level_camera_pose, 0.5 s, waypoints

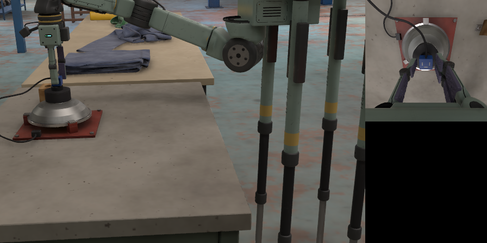R -367 332 1346, 0 100 0, -6 0 100, 43. Base. Camera 484, -1 33 94, 100 2 0
R408583586500600500494500600043 B500500500

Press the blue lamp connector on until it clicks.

R409567586500600500494500600070
